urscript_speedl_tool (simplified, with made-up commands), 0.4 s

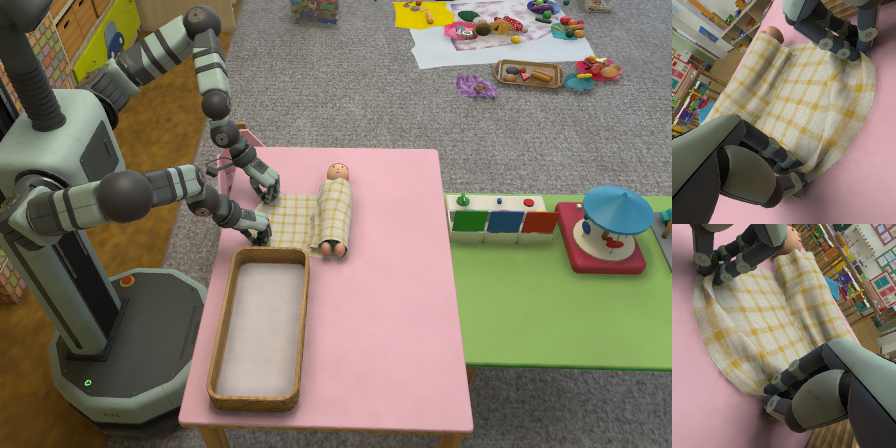R -199 1046 929, 3 100 1, 96 -3 27, 0, tips 12 31 103, 18 40 105, 3 42 104, -11 38 102. L -189 1045 1064, 3 100 0, -91 3 40, 0, tips 12 -30 104, 17 -41 105, 4 -41 105, -11 -38 103. Base. Camera 1057, -1 73 68, 100 1 0

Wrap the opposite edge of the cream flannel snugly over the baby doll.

right: speedl(in_tool([-0.004, 0.011, -0.024, 0.00, 0.00, 0.00]), a=5)
right: rq_move(255)
right: set_thumb([-0.002, 0.004, -0.001])
right: set_index([0.000, 0.000, 0.000])
right: set_middle([0.001, -0.004, -0.001])
right: set_ring([0.000, 0.000, 0.000])
left: speedl(in_tool([-0.004, -0.010, -0.022, 0.00, 0.00, 0.00]), a=5)
left: rq_move(255)
left: set_thumb([0.002, -0.013, -0.004])
left: set_index([0.000, 0.007, -0.003])
left: set_middle([0.000, 0.006, -0.002])
left: set_ring([0.000, 0.000, 0.000])
set_base([0.000, 0.000, 0.000])
